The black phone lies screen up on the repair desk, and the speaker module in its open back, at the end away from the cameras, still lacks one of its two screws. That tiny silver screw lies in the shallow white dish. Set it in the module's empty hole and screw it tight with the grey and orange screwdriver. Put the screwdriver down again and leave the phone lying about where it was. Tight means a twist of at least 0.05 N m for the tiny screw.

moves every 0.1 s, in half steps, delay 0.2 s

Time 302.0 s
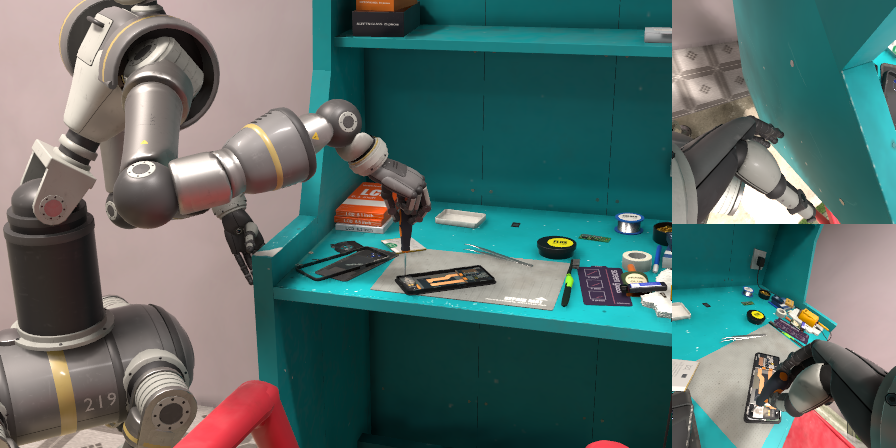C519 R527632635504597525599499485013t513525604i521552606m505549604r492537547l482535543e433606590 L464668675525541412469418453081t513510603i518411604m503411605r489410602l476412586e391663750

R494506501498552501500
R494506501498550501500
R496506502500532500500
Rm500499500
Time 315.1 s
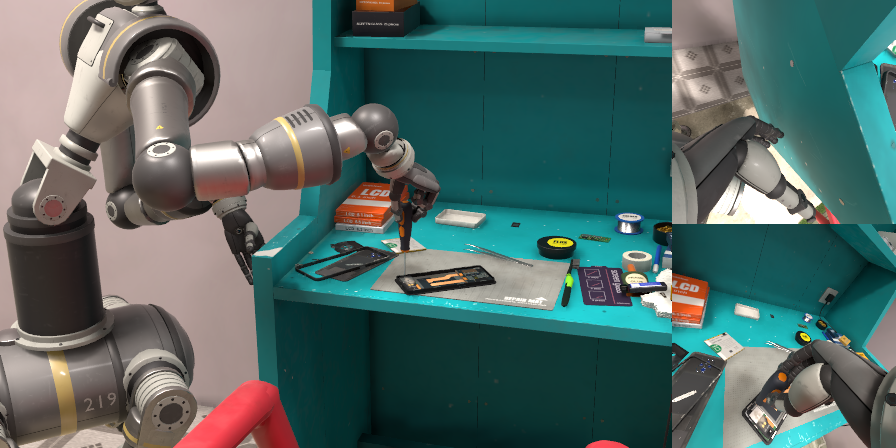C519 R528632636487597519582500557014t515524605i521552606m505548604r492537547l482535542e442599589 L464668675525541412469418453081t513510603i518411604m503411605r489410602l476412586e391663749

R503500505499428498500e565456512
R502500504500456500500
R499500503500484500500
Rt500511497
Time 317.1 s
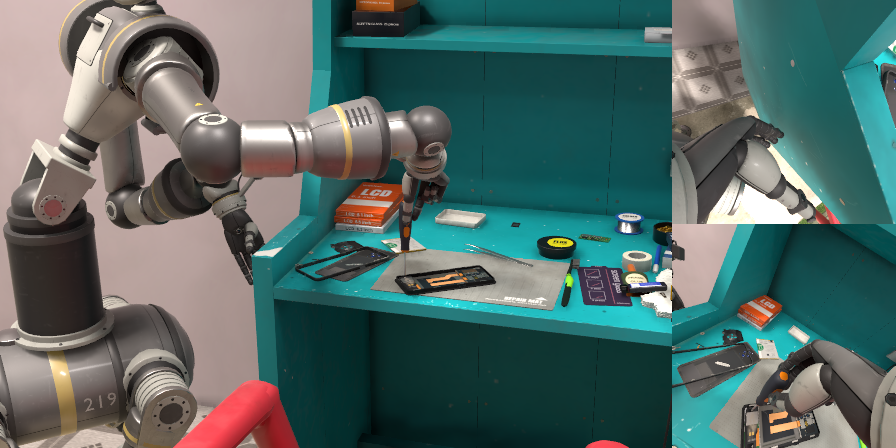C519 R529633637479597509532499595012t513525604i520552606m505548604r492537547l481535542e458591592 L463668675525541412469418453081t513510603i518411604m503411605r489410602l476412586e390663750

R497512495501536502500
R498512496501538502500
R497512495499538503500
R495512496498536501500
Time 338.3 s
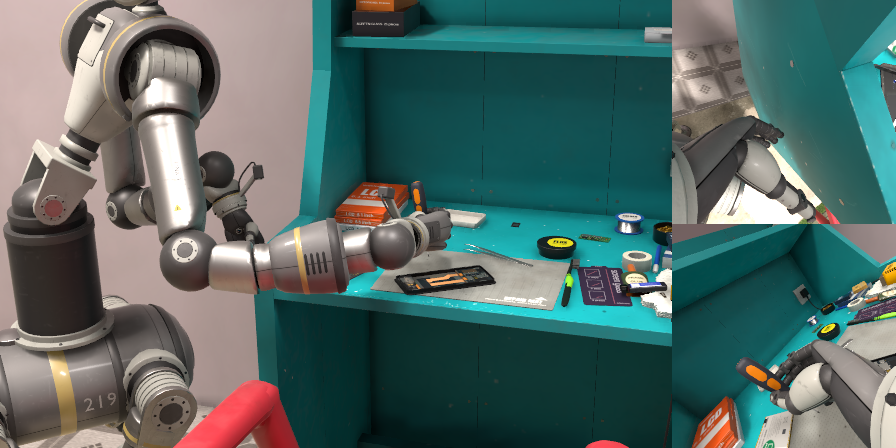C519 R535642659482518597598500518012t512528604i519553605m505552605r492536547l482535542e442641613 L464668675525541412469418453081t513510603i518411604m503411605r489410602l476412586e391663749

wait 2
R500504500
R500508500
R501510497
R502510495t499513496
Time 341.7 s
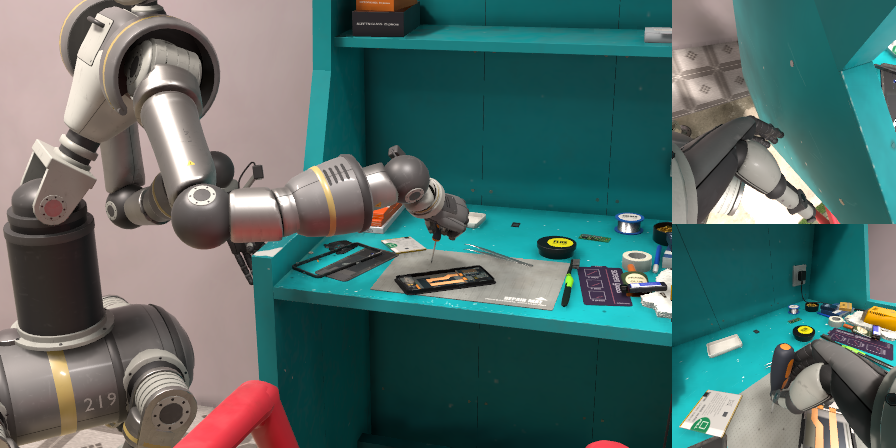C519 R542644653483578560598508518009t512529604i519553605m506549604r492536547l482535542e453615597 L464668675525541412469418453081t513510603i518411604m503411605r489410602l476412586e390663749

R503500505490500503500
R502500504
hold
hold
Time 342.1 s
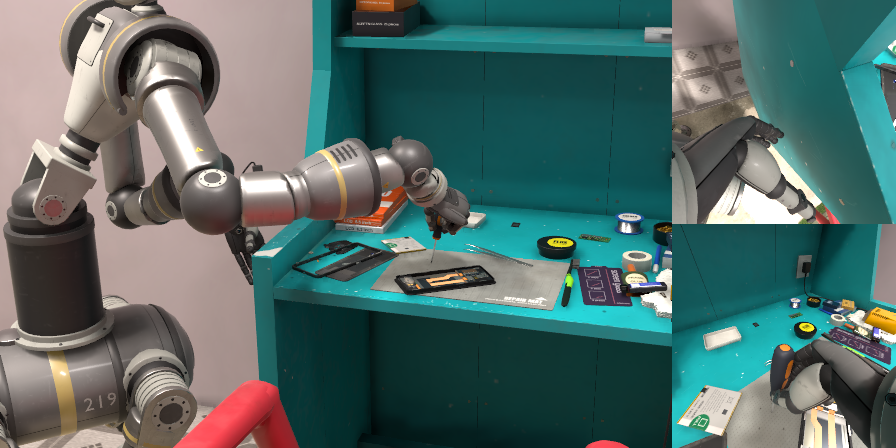C519 R542644654480582553598512518009t512529604i519553605m506549604r492536547l482535542e456611597 L464668675525541412469418453081t513510603i518411604m503411605r489410602l476412586e390663749

Re500510504
Re497536515
Re498558528
Rt502509497m499497499e500564536
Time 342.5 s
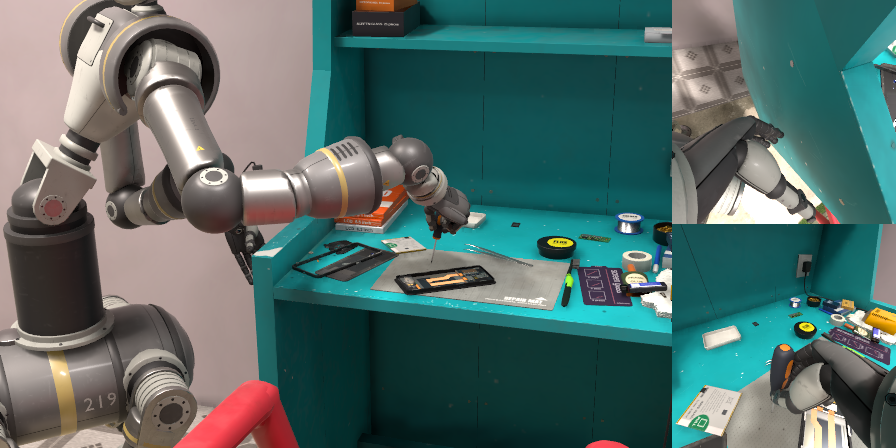C519 R542644654481582553598512518009t512529604i519553605m506549604r492536547l482535542e455612597 L464668675525541412469418453081t513510603i518411604m503411605r489410602l476412586e390663749

R501500502e502562539
Re504558543
Re505540531
hold
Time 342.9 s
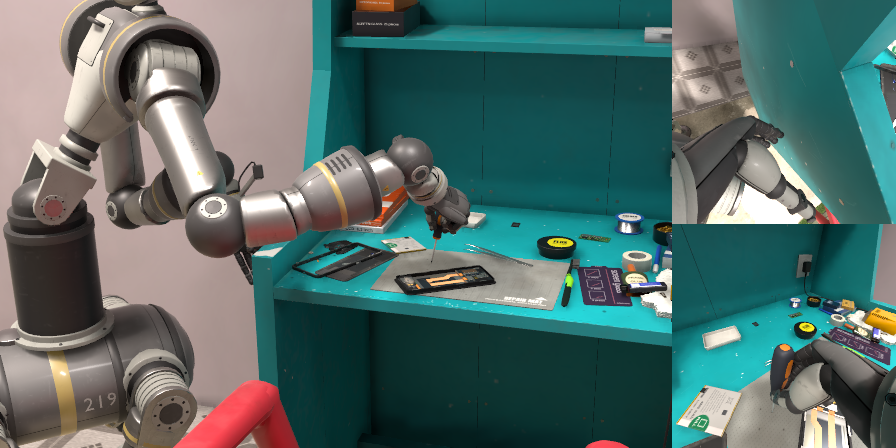C519 R542644654481582553598512518009t512529604i519553605m505549604r492536547l482535542e455628606 L464668675525541412469418453081t513510603i518411604m503411605r489410602l476412586e390663749

hold
hold
Rt501505499i500497499m500499499
Rt500501500i500499500m500499500
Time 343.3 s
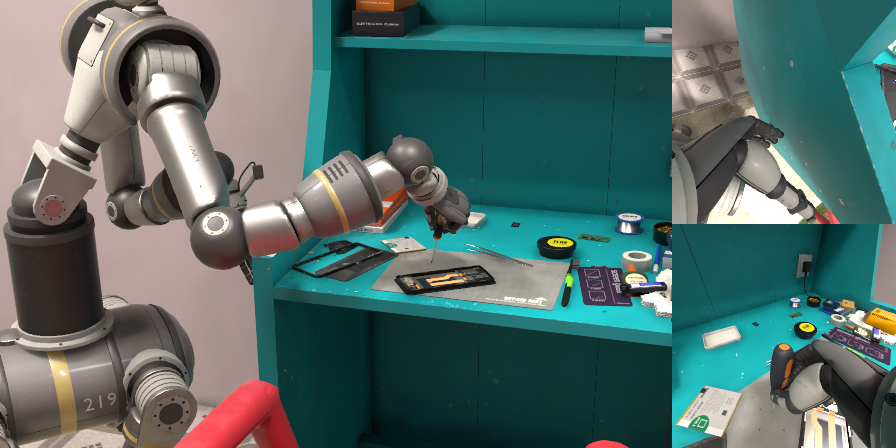C519 R542644654480582553598512518009t512529604i519553605m505549604r492536547l482535542e456630608 L464668675525541412469418453081t513510603i518411604m503411605r489410602l476412586e390663749

Rt500499500i500501500m500501500
hold
Rt500499500i500501500m500502500
Rt500499500i500501500m500502500
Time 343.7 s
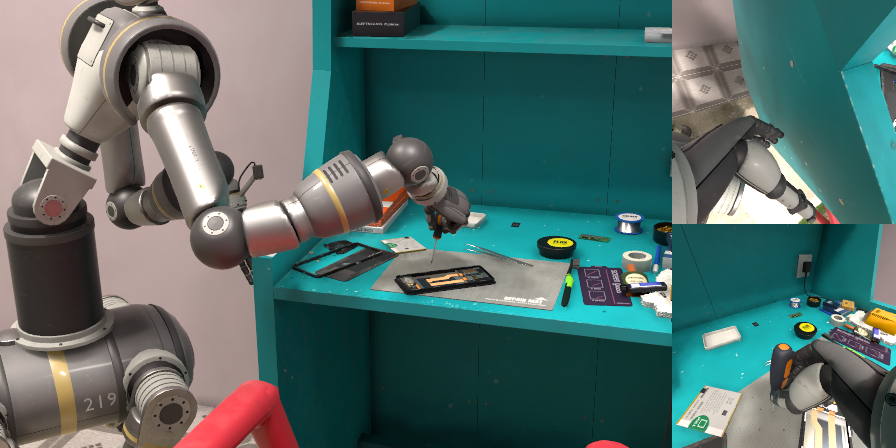C519 R542644654481582553598512518011t512528604i520554606m505550604r492536547l482535542e456630608 L464668675525541412469418453081t513510603i518411604m503411605r489410602l476412586e391663749

Rt500498500i500502500m500502500
hold
Ri500501500m500501500
Rm500501500
hold
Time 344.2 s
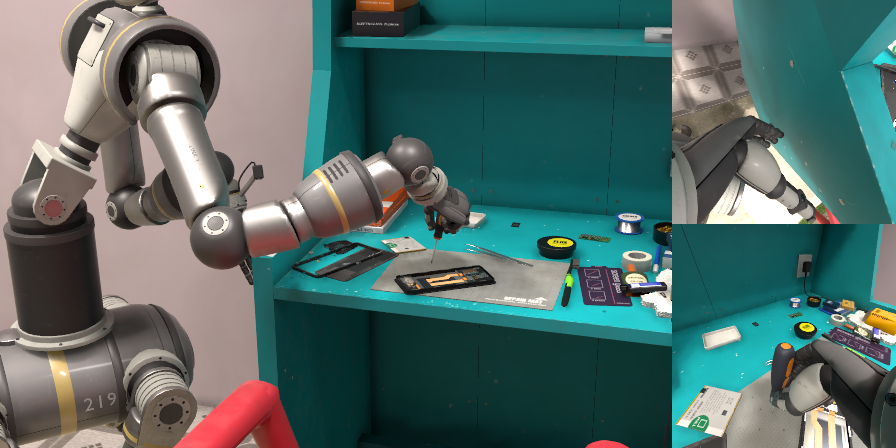C519 R542644654481582553598512518015t512526604i520556606m505552604r492536547l482535542e456630608 L464668675525541412469418453081t513510603i518411604m503411605r489410602l476412586e391663749

hold
hold
hold
hold
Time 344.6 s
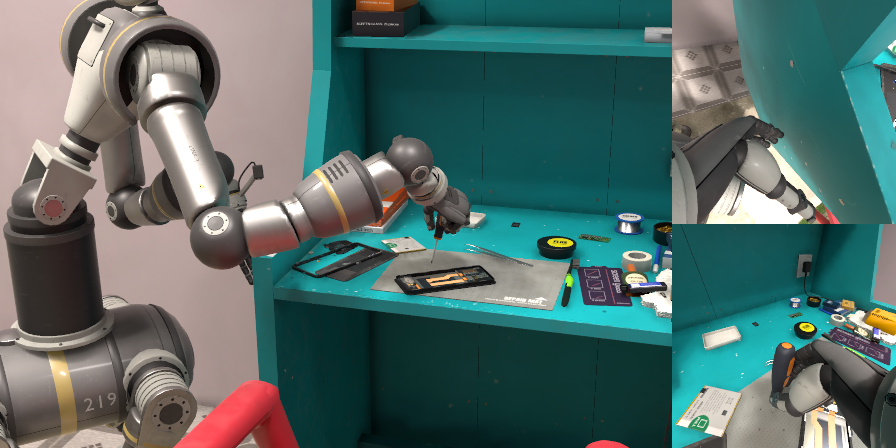C519 R542644654481582553598512518016t512526604i520557606m505553604r492536547l482535542e456630608 L464668675525541412469418453081t513510603i518411604m503411605r489410602l476412586e391663749

hold
hold
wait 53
R500500500497498499500
R498498501493498499500
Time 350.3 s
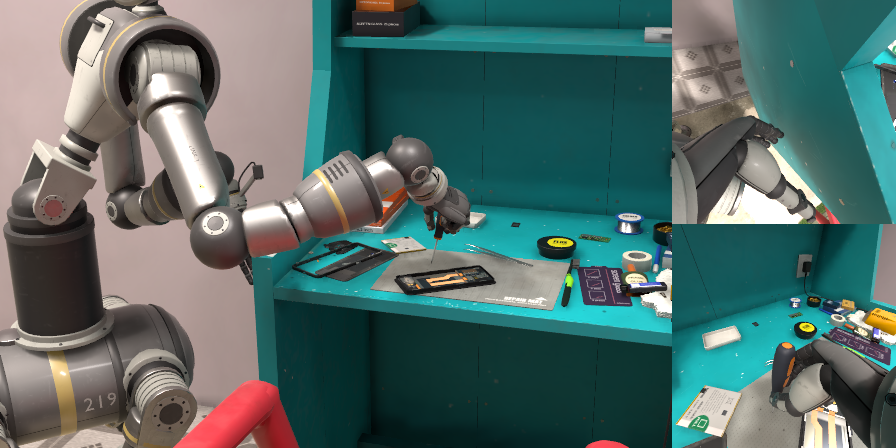C519 R542644654481582553598512518016t512526604i520557606m505553604r492536547l482535542e456630608 L464668675525541412469418453081t513510603i518411604m503411605r489410602l476412586e391663749

R499498503487498497500t500499500r500500501l500500501
R499498503485498497500i500499500
R501496502482498496500
R501494502480498497500i500498500r500499501
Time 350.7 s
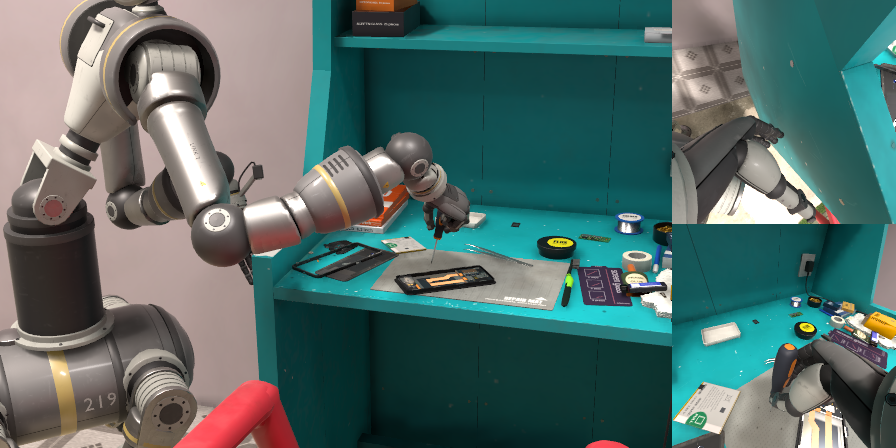C519 R542644655481586547598512519017t512526604i520557606m505553604r492536547l482535543e456628607 L464668675525541412469418453081t513510603i518411604m503411605r489410602l476412586e391663749

R500496504479498498500t501499500i500499500m500501500r500500501l501498502
R500496504478498496500r500500501
R499496503479498495500r500500502
R499496503480498497500r500499502l500500501
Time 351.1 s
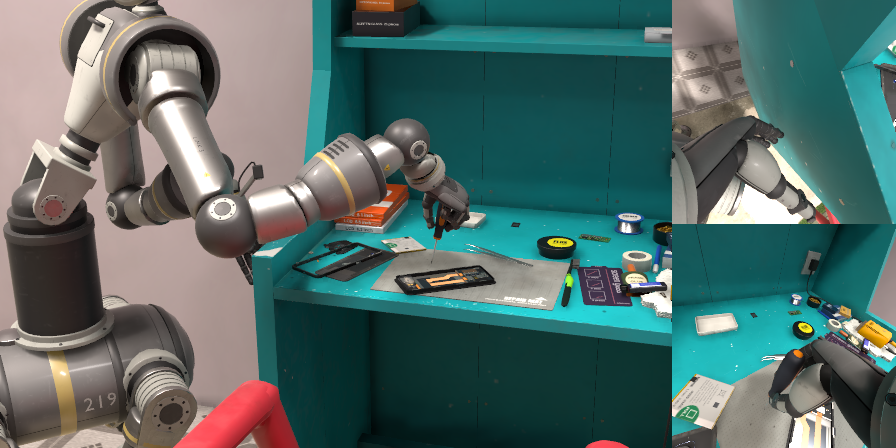C519 R542643655483593531598512518017t512525604i520555606m505554604r492535549l482533545e459623604 L464668675525541412469418453081t513510603i518411604m503411605r489410602l476412586e391663749

R499500503479498498500r500499502l500500501
R499498503479498495500l500500501
R499498503479496495500r500500502l500500501
R498500505480496497500l500500501
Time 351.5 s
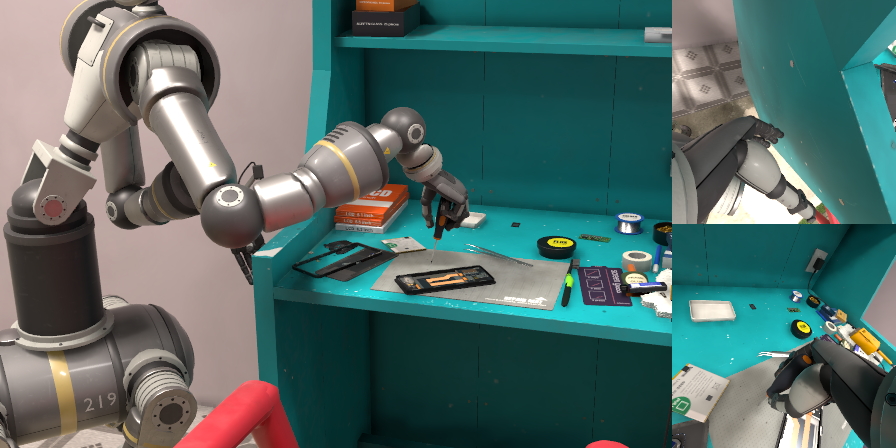C519 R542643655486598516598512518018t512524604i520555606m505554604r492534551l482533546e461618603 L464668675525541412469418453081t513510603i518411604m503411605r489410602l476412586e391663749

R498500505480498497500r500500501
R499500503482498496500
R501498502487498497500r500500501l500500501
R498500501491500500500
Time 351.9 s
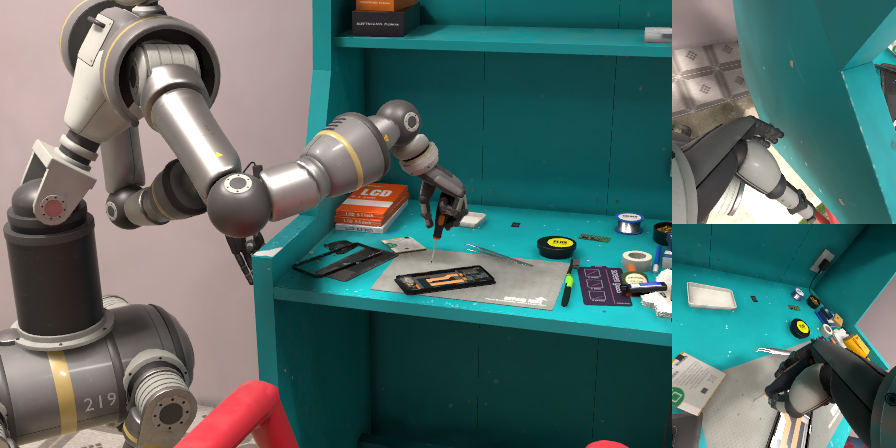C519 R542643655488599502598512518018t512524604i520555606m505554604r492534552l482533547e464615602 L464668675525541412469418453081t513510603i518411604m503411605r489410602l476412586e390663749

R498500501496500500500
hold
hold
R498502501499500498500
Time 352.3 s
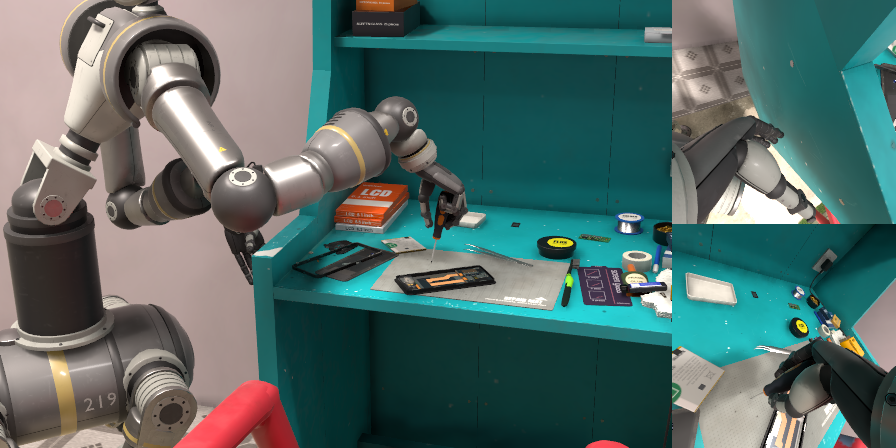C519 R542643655488599497598512518018t512524604i520555606m505554604r492534553l482533548e465613602 L464668675525541412469418453081t513510603i518411604m503411605r489410602l476412586e391663749

R497504504497500495500
R496506505498500492500
R494506505499500494500m500501501
Rl501500501
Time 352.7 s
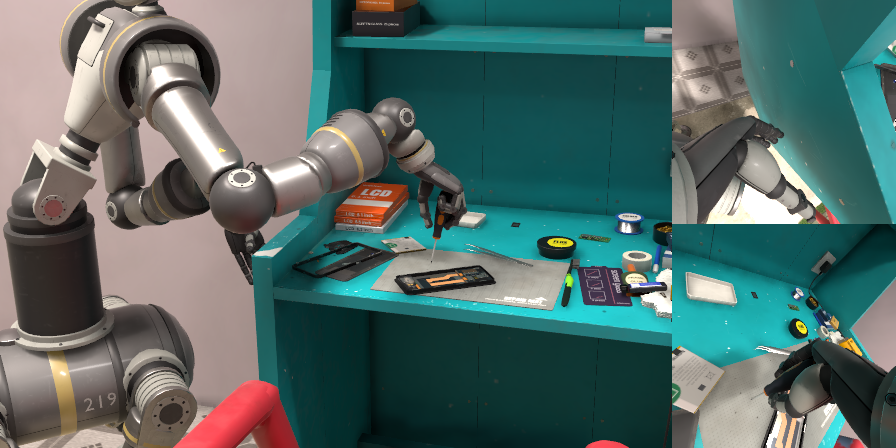C519 R542643656491600496598509518018t512524604i520555606m505554604r492534553l482533548e465613602 L464668675525541412469418453081t513510603i518411604m503411605r489410602l476412586e390663749

Rr500499501
R500502500
hold
hold
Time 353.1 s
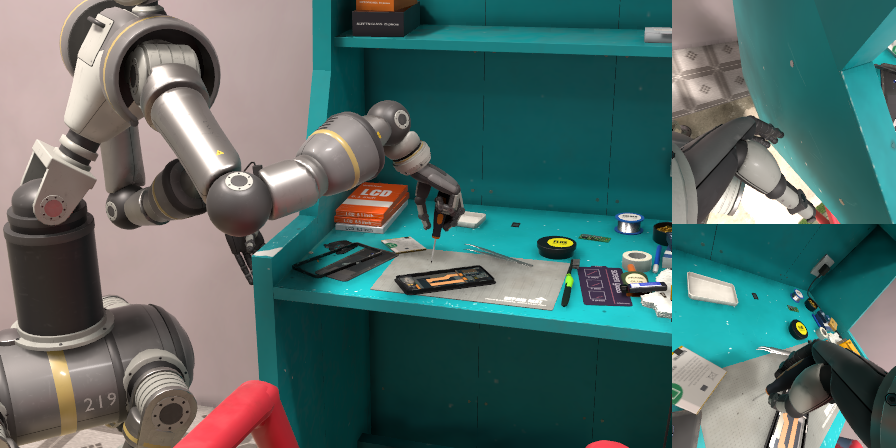C519 R541644656493600495598508518018t512524604i520555606m505555605r492534554l482533549e464614602 L464668675525541412469418453081t513510603i518411604m503411605r489410602l476412586e391663749

hold
R500502500
R500504500
R500504500
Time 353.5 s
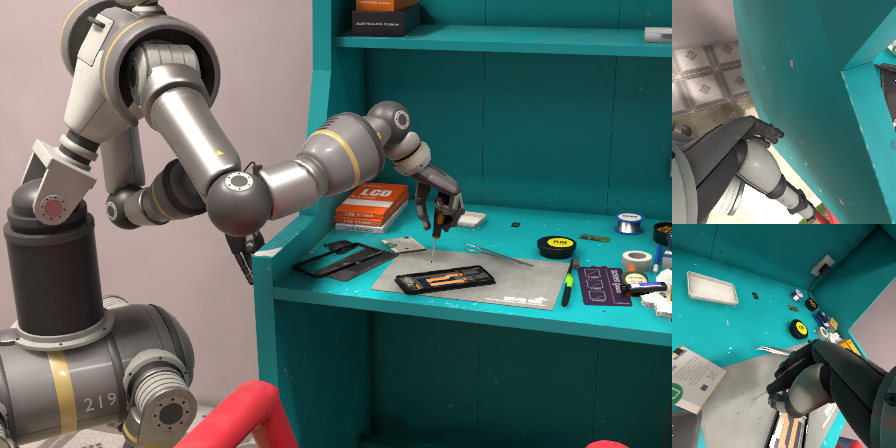C519 R541644656493600495598508518018t512524604i520555606m505555605r492533554l482533549e464614602 L464668675525541412469418453081t513510603i518411604m503411605r489410602l476412586e391663749

Rr500500501l500500501
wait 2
R500504500
R500506500
hold
R497506499
hold
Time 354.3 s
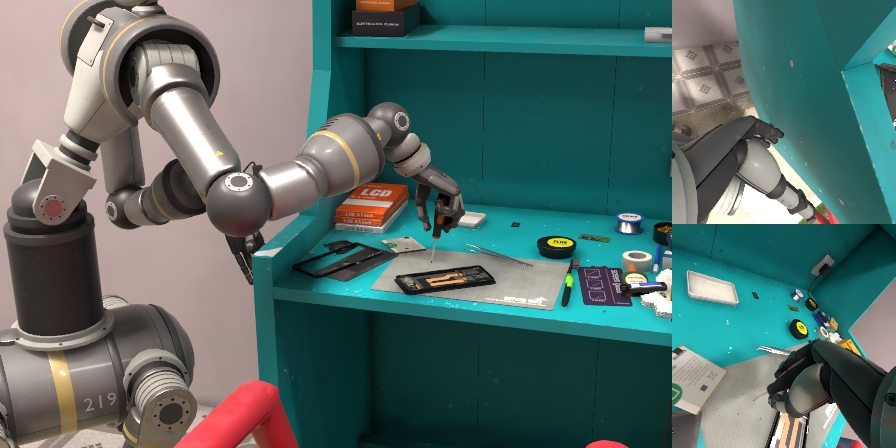C519 R541644656493600495598507518018t512524604i520555606m505555605r492533555l482533550e464615602 L464668675525541412469418453081t513510603i518411604m503411605r489410602l476412586e390663749

hold
R496506500500500496500
R493506499501500488500
R493506499503500485500
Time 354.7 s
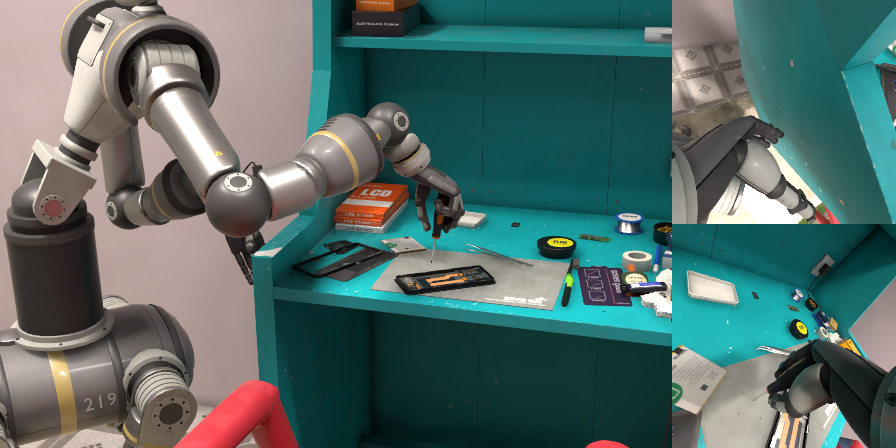C519 R541644656495600496598506518018t512524604i520555606m505555605r492533555l482533550e463615602 L464668675525541412469418453081t513510603i518411604m503411605r489410602l476412586e390663749

R493506499503500485500
R492506497503500485500
R492506497502502486500
R495506498500502491500
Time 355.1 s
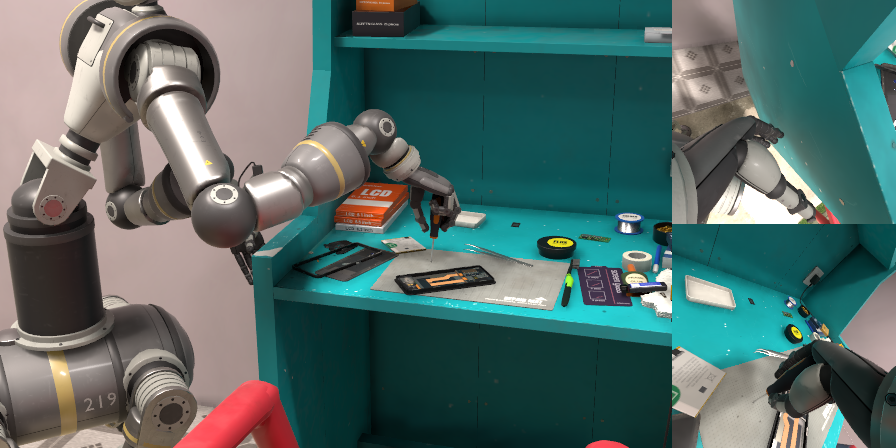C519 R540644656507600498598493518018t512524604i520555606m505555605r492533555l482533550e456620601 L464668675525541412469418453081t513510603i518411604m503411605r489410602l476412586e390663749

R497506499501500497500
hold
R500506500
Ri500497500m500498500
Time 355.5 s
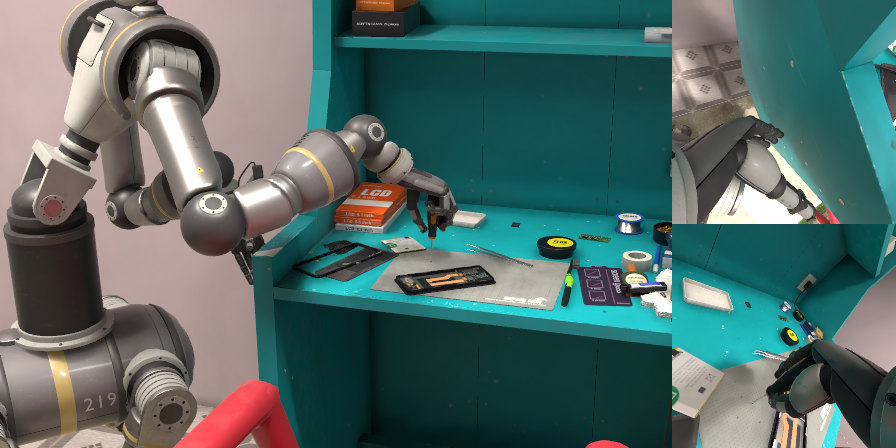C519 R539644656511599499598489518018t512524604i520555606m505555605r492533555l482533550e454622601 L464668675525541412469418453081t513510603i518411604m503411605r489410602l476412586e390663749

Rt500504501i500494500m500495500
Rm500495500
Rt500504500i500494500m500495500
Ri500499500m500494500
Rt500501499
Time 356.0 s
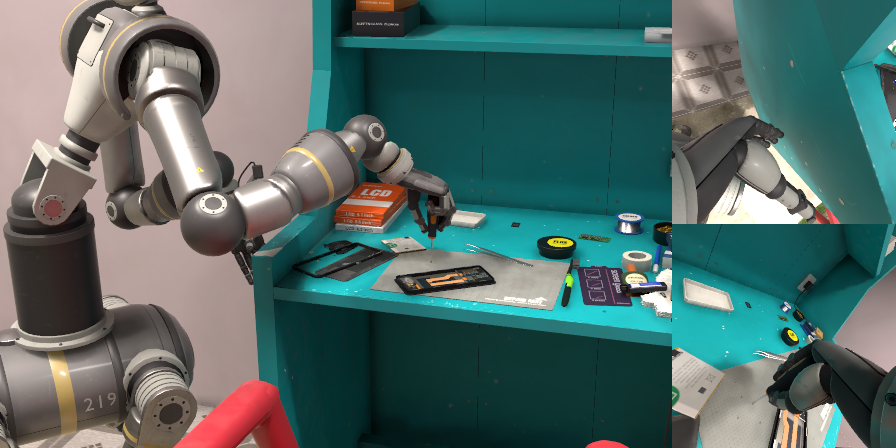C519 R539644656511599499598489518011t512527605i520550606m505550606r492533555l482533550e454622601 L464668675525541412469418453081t513510603i518411604m503411605r489410602l476412586e390663749

Rt501506499i500496499m500498499
Rt501511497i499493498m500497497r500501499l500500499
Rt501515495i499492497m500495496r500500497l500500498
hold
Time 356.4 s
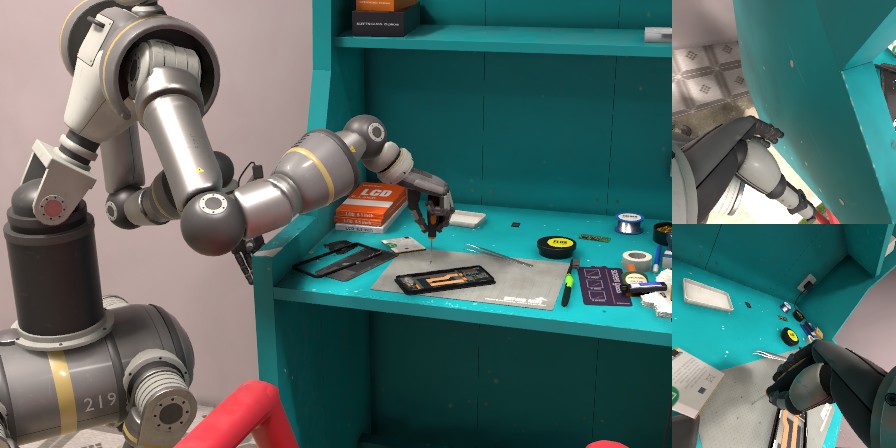C519 R539644656511599498598489518009t513527605i520549606m505549606r492534555l482533549e454622601 L464668675525541412469418453081t513510603i518411604m503411605r489410602l476412586e390663749

Rt501513496r500500498l501500498
Rr500500498l501501498
Rr500500498
hold
Rt502513496r500500498l500500498
R500504500
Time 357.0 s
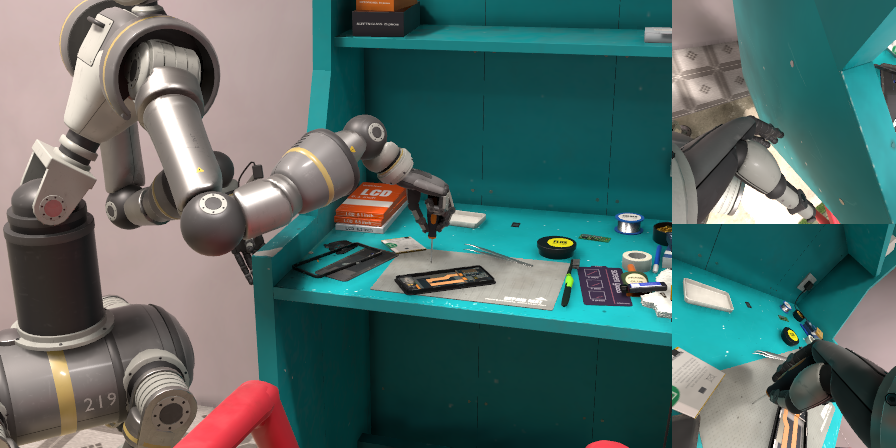C519 R539645656511599498598489518008t512528604i521548605m505549605r492534550l483534545e454622601 L464668675525541412469418453081t513510603i518411604m503411605r489410602l476412586e390663749

R500500500
R499494498r500501498l500500498
R497484495
R493478490499500498500
R484482477501498497500
R475490464503496496500r499501499l500501500
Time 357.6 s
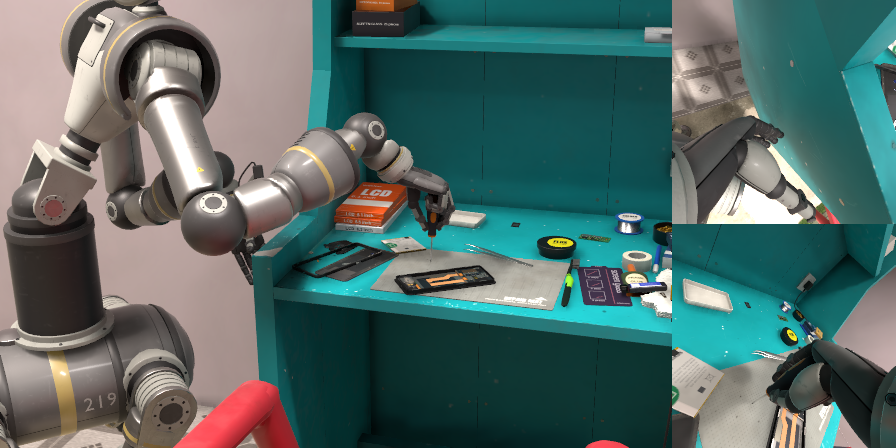C519 R539642655511599498598489518008t513529605i521549605m505549605r492534548l482534543e453621601 L464668675525541412469418453081t513510603i518411604m503411605r489410602l476412586e391663749

R468494456502496495500
R465496453501496493500
R465498453502496495500
R467498454502498495500
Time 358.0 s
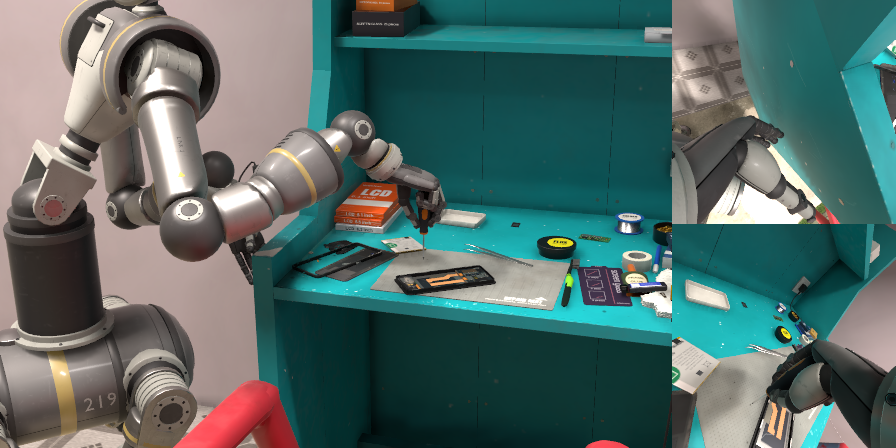C519 R533640647515599500597486520008t513529605i521549605m505549605r491535547l482535543e440625600 L464668675525541412469418453081t513510603i518411604m503411605r489410602l476412586e391663749

R474500462500498496500
R479504472501498497500
R487508484
R495510494
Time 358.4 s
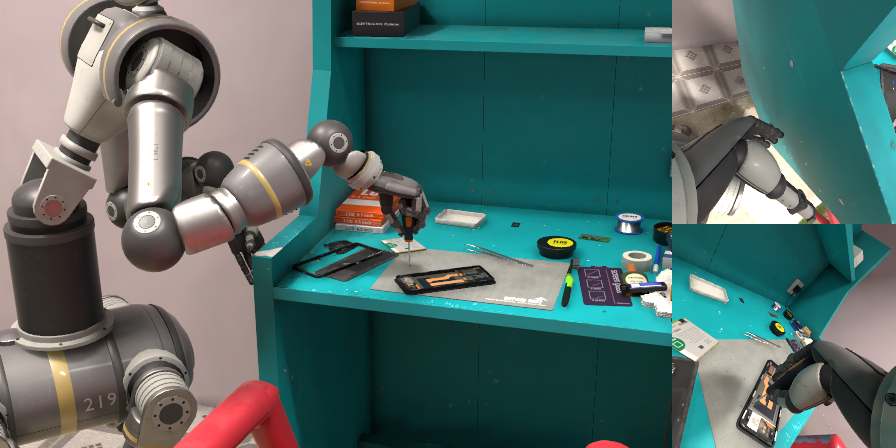C519 R527640639518598501596482522008t513529605i521549605m505549605r491535547l482535543e431627600 L464668675525541412469418453081t513510603i518411604m503411605r489410602l476412586e391663749

R502508499
R502508499
R500504500
hold
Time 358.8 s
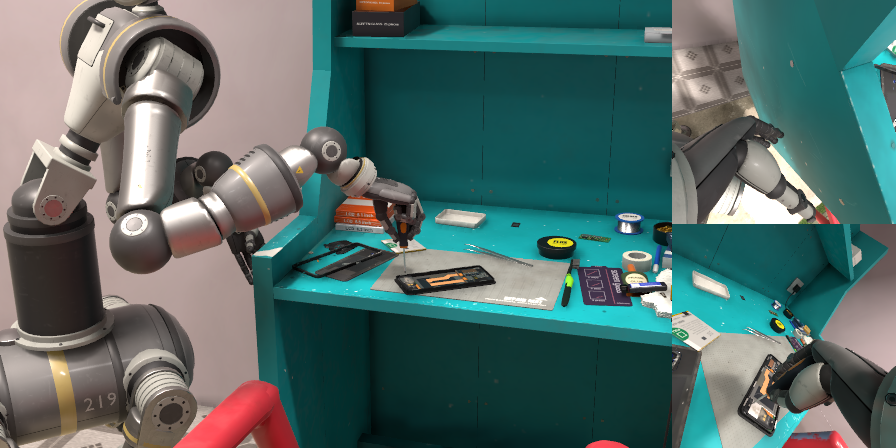C519 R526641637519598502596481522008t513529605i521549605m505549605r491535547l482535543e427628601 L464668675525541412469418453081t513510603i518411604m503411605r489410602l476412586e391663749

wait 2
R499500503
R499502503
R498504501
hold
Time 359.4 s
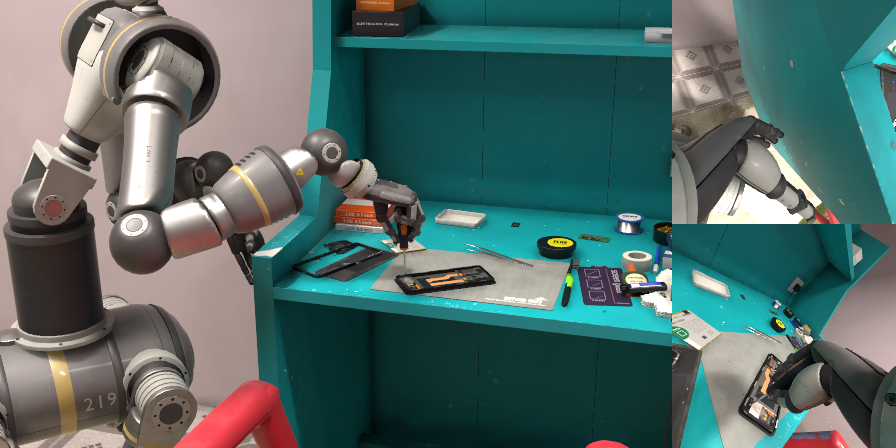C519 R526642637519598502596481522008t513529605i521549605m505549605r491535547l482535543e427628601 L464668675525541412469418453081t513510603i518411604m503411605r489410602l476412586e391663749

hold
hold
R502500499
hold
R500502500
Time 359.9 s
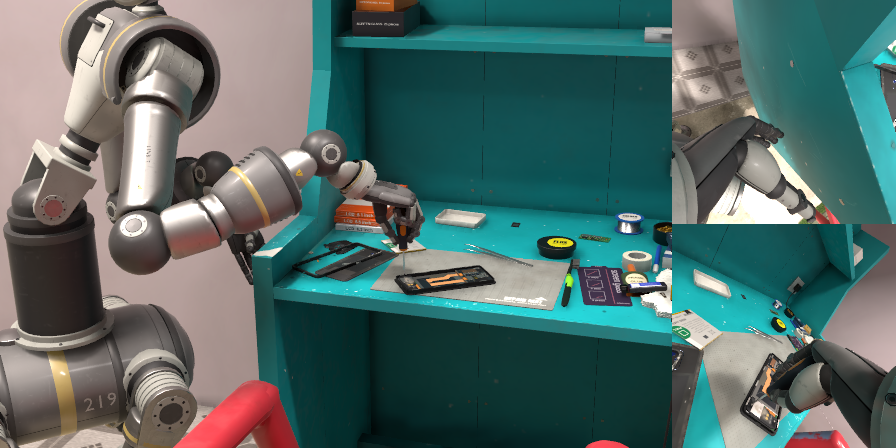C519 R525642637519598502596481522008t513529605i521549605m505549605r491535547l482535543e427628601 L464668675525541412469418453081t513510603i518411604m503411605r489410602l476412586e391663749

R499504498
hold
R500502500
hold
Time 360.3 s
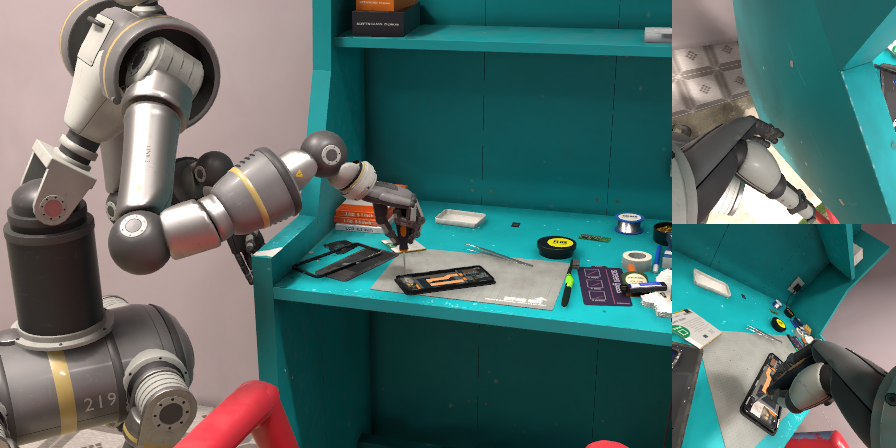C519 R525643637519598502596481522008t513529605i521549605m505549605r491535547l482535543e427628601 L464668675525541412469418453081t513510603i518411604m503411605r489410602l476412586e391663749

hold
R500500500
R500498500
R500500500
R500502500
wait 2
R500500500
Rt503512496i498492497m500494497r500501500
hold
R500500500
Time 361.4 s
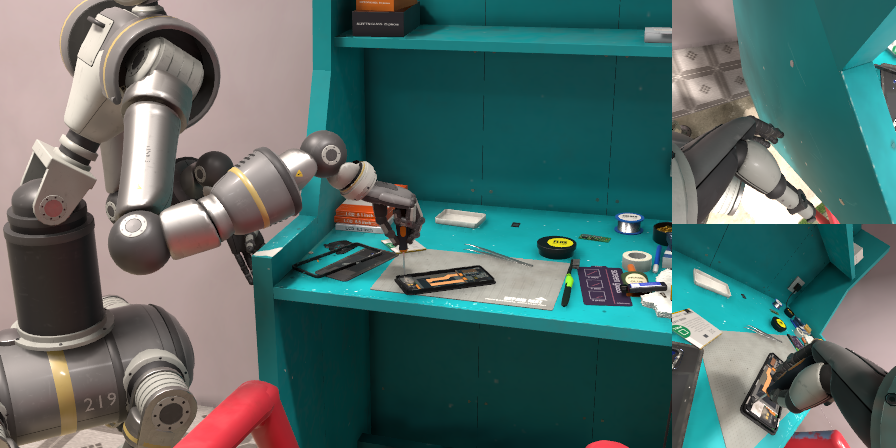C519 R525643637519598502596482522008t513529605i521549605m505549605r491535547l482535543e427628601 L464668675525541412469418453081t513510603i518411604m503411605r489410602l476412586e390663749

R500502500
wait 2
R500504500
hold
R500506500
R502508499
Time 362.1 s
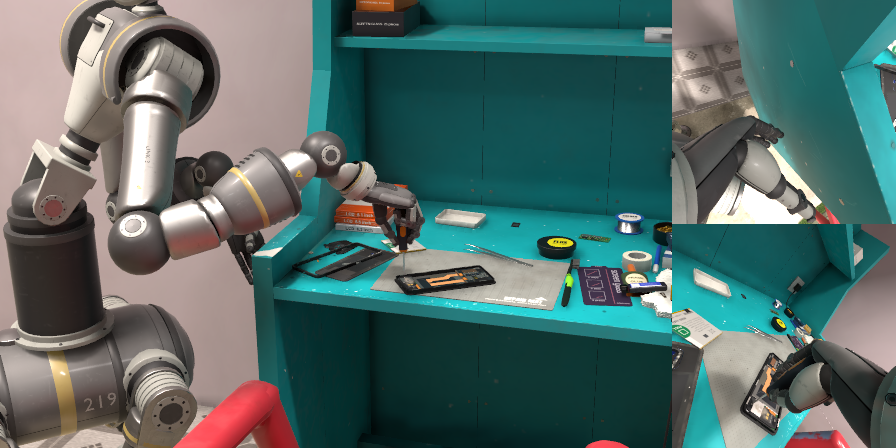C519 R525643637519598502596481522008t514528605i521549605m506549605r491536547l482535543e426628601 L464668675525541412469418453081t513510603i518411604m503411605r489410602l476412586e391663749

R500510500
R500512500
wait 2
R501514497t502519493i497489496m499491496
R501516497t502525489i497487495m499489494
R501518497m499489494
R501520497i497486494
hold
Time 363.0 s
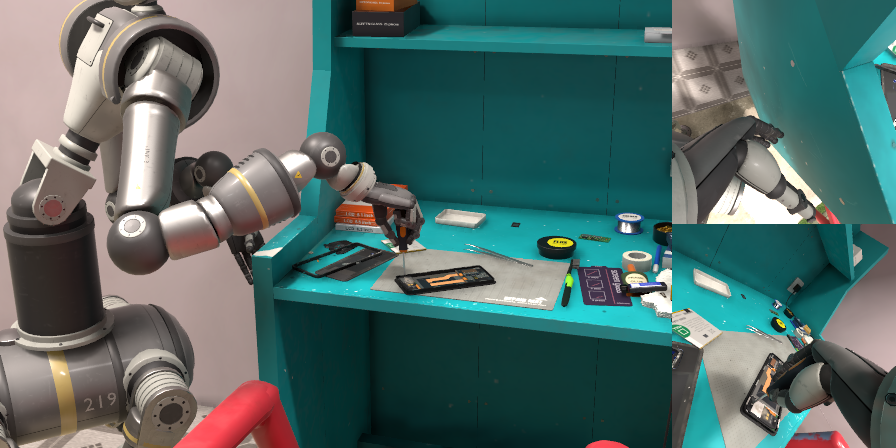C519 R525643637520598502596481522007t513529604i520548605m505548605r491536547l482535543e426629601 L463668675525541412469418453081t513510603i518411604m503411605r489410602l476412586e390663749

R501520497
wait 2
R500522496
R501524497
R501526497499508503500
R501524497499516503500
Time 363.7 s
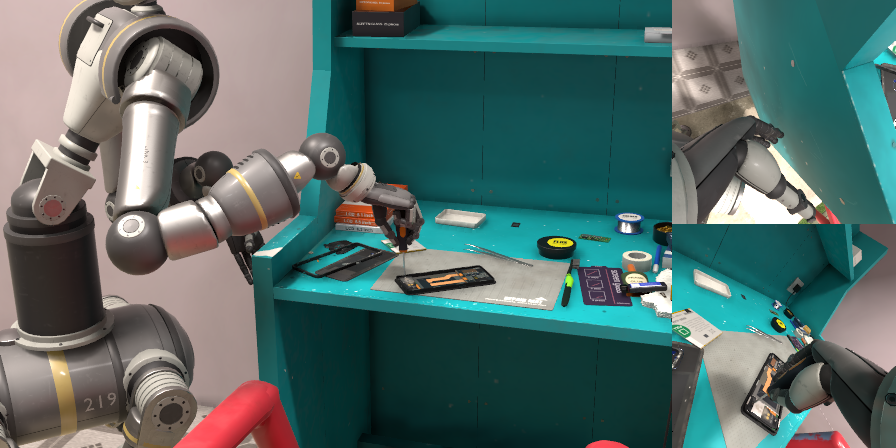C519 R525643637520598502595480522006t513529604i519549605m505548605r491536547l482535543e426629601 L463668675525541412469418453081t513510603i518411604m503411605r489410602l476412586e390663749

R501524497499518503500
R501524497500518504500
R501524497500520504500
R503524496499520503500
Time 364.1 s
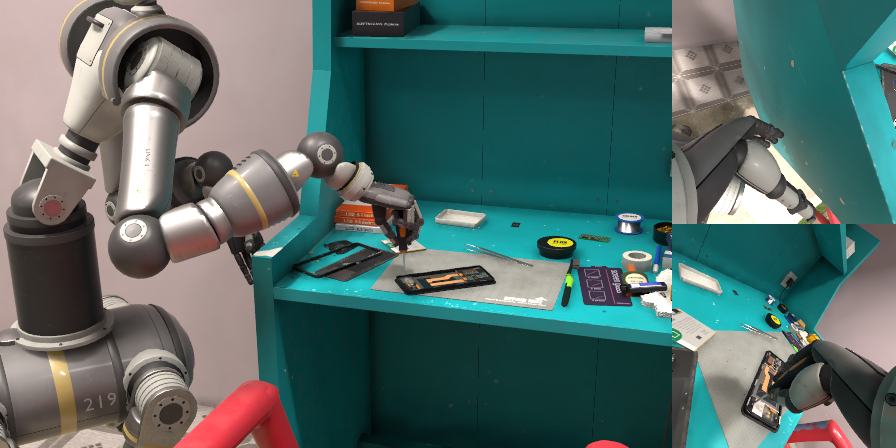C519 R525643637520598500597480511006t513530604i519548605m505548605r491536547l482535543e427631603 L463668675525541412469418453081t513510603i518411604m503411605r489410602l476412586e390663749

R501524497499520503500
R501524497500520504500
R501524497500520504500
R503524496499520503500
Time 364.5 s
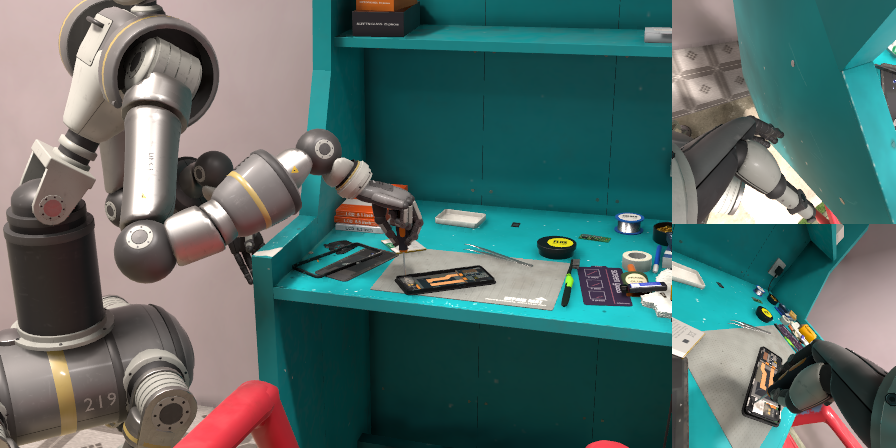C519 R525643637520598497598480497006t512530604i519548605m505548605r491536547l482535543e428634606 L463668675525541412469418453081t513510603i518411604m503411605r489410602l476412586e390663749

R501524497499520503500
R501524497500520504500
R503524496500520504500
R503524496499518503500
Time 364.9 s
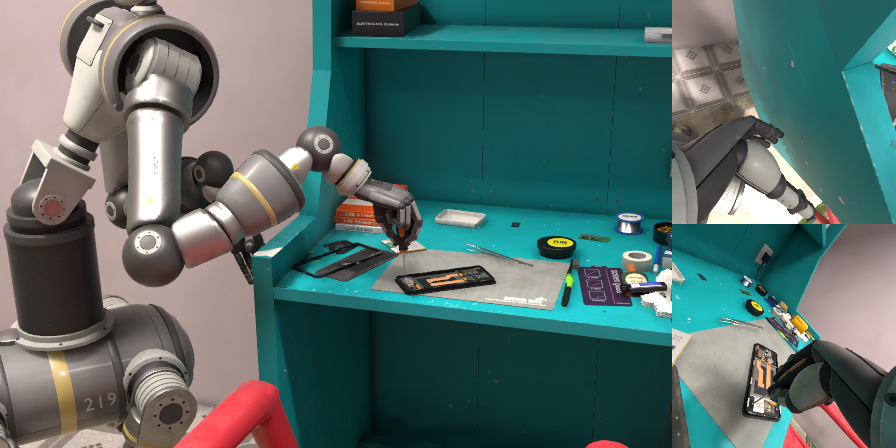C519 R525643637520598495597480485006t512530604i519548605m505548605r491536547l482535543e430636607 L463668675525541412469418453081t513510603i518411604m503411605r489410602l476412586e390663749

R501524497499512503500
hold
hold
R501528497t504526488m500488494
